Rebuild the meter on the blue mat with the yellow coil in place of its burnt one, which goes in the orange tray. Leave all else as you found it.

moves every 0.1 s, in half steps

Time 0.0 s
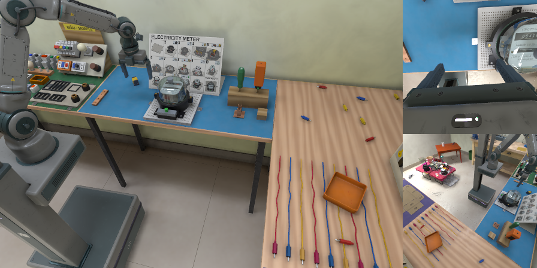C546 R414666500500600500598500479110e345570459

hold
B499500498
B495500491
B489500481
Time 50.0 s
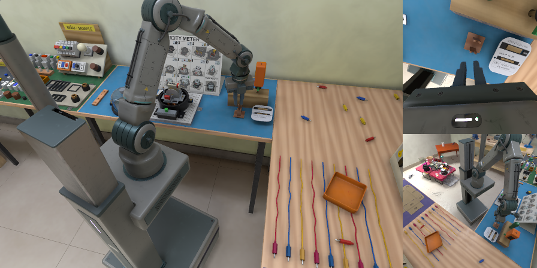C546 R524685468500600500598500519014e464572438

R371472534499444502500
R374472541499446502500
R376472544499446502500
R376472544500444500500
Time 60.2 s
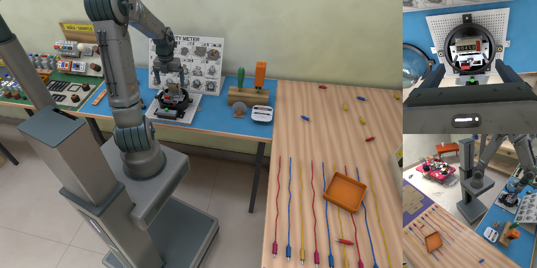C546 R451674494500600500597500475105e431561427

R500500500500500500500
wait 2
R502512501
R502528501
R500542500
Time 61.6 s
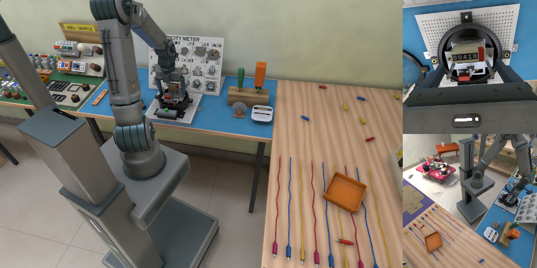C546 R451686494500600500597500475105e430565435

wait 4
R500500500500500500494
hold
hold
R500490500
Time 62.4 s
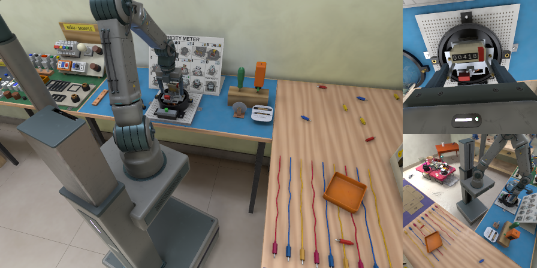C546 R451686494500600500597500475087e430565435

R501478498
R503460499
R507450497
R522454488
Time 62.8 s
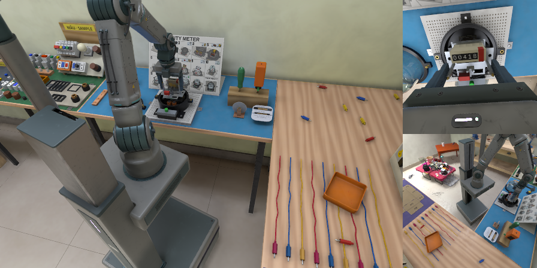C546 R452678493500600500597500475087e431563430

R543470479
R568490466
R584502458
R592508453
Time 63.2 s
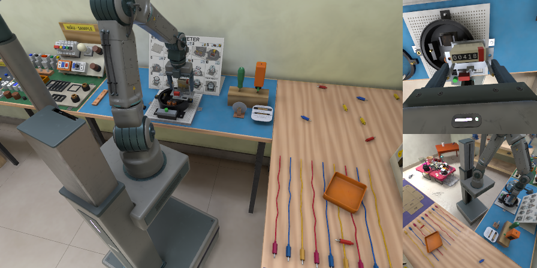C546 R466677486499600500597501475087e435561426

R592510453
R589516454
R585524456
R580538460
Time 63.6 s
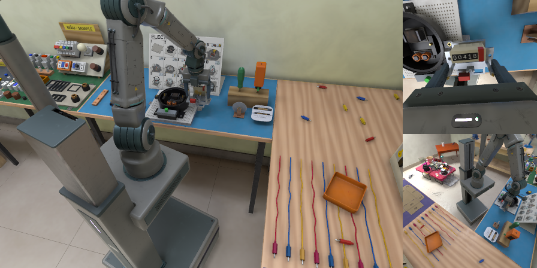C546 R485681476499600500597501475087e442562427

R575550464
R562560469e538526545
R546560475
R523552487
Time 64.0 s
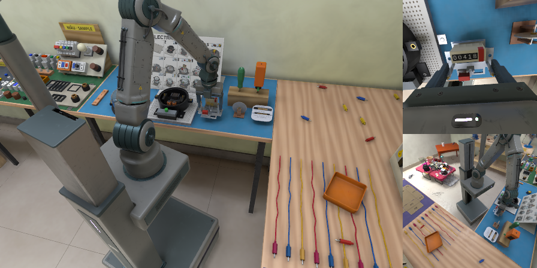C546 R496694470499600500597500475087e450567435

R508538496
R500530500
R500524500
R500516500
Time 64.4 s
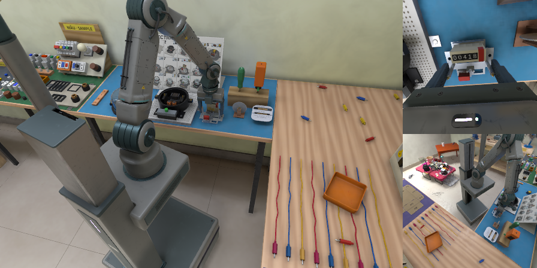C546 R497700470500600500597500475087e454570440

R499508502
hold
hold
R500500500500500500518
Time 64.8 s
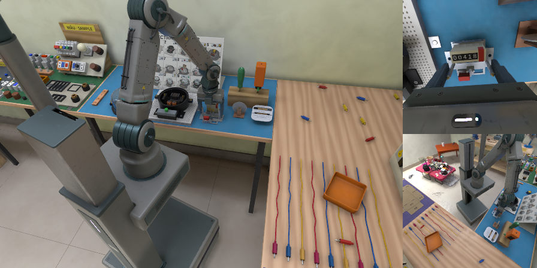C546 R497701470500600500597500475089e454571440

hold
hold
hold
R500498500
R500480500
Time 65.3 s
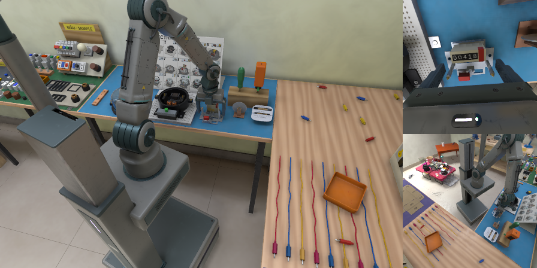C546 R497700470500600500597500475105e454571440

R498458499
R497440501
R491438506500500500460
R467452524500500500460
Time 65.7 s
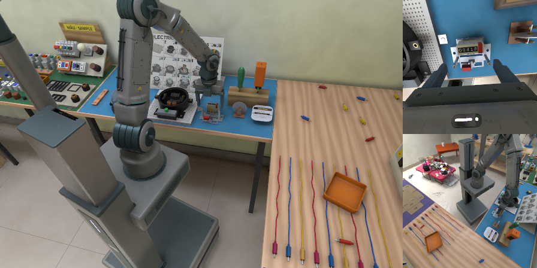C546 R495689471500600500597500475081e449566434

R439472541500500500460
R411488561500500500481
R391494576
R380498581
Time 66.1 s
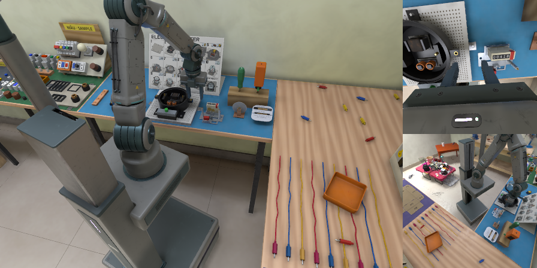C546 R476686485500600500597500475047e441565433

R380498581e447510529
R392500575e450514531
R406504565
R441516542
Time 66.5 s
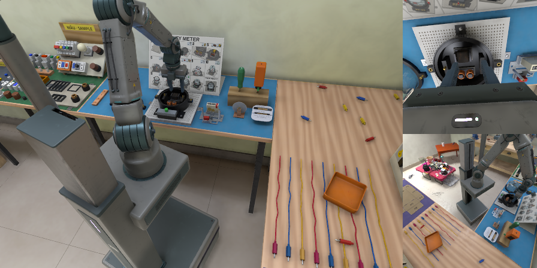C546 R455687499500600500597500475047e431567439

R472524520
R492520504
hold
hold
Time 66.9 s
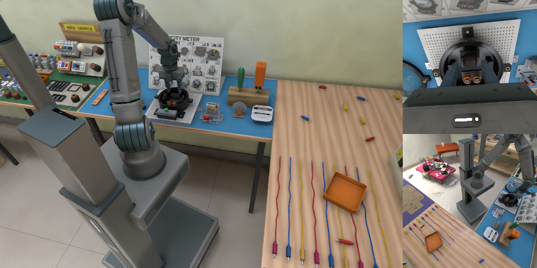C546 R453690501500600500597500475047e429569443

hold
R502516501
R500532500
R500540500
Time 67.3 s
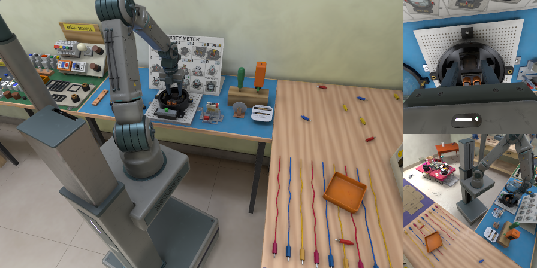C546 R453694501500600500597500475047e430570445

R500532500
R500522500
R500512500
hold
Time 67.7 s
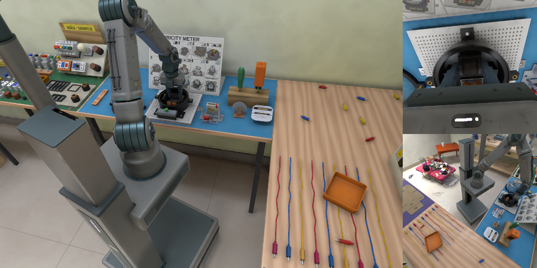C546 R453698501500600500597500475047e430572448

hold
R502500501500500500490
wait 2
R501500498
R501500498500500500495
R500500500500500500504
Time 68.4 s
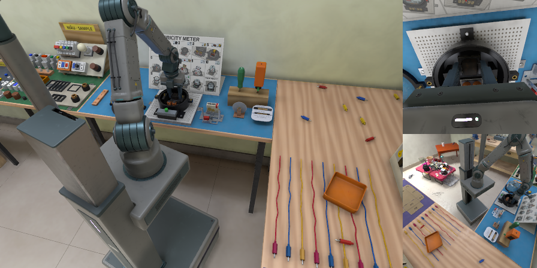C546 R453698501500600500597500475041e430572448

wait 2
R500490500
R501478498
R501460498
R501446498
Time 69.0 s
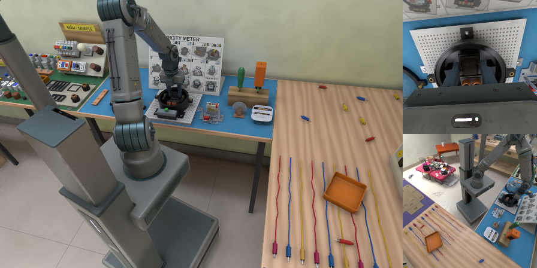C546 R453694501500600500597500475041e430570445

R504438498
R513438494
R543454486499504502500
R576474474497508501500
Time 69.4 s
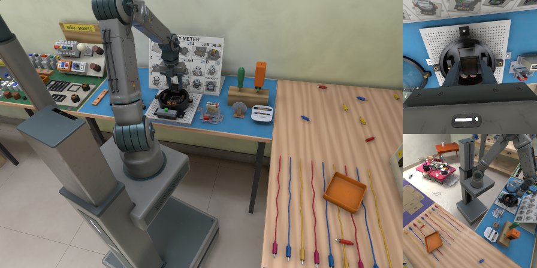C546 R457682499500600500597500474041e431566437

R606488465500510500500
R624494458500512500500e539502500
R632496451500514500500
R633496449498514499500
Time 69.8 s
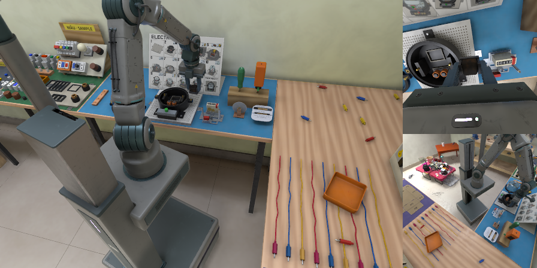C546 R481681491499600500594501466041e440566437

R631494446501512498500
R630496443501512498500
R628496442500514500500
R627496441498514499500
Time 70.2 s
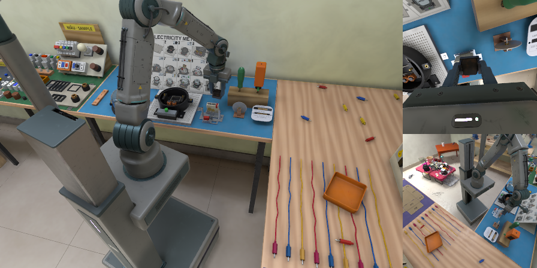C546 R508680479499600500590501457041e452568437

R624498437498514499500
R622500430500514500500e563524506
R620502426501514498500
R616506424501512498500
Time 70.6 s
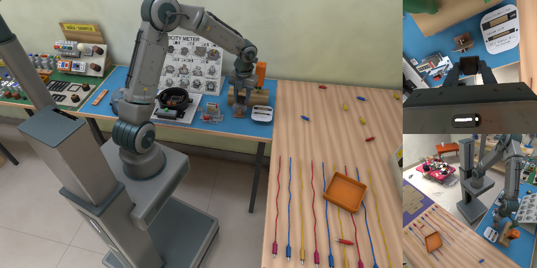C546 R533680464499600500586501448041e465573438

R614508420500512500500
R613510417500514500500
R611510413498514499500
R605508409498514499500
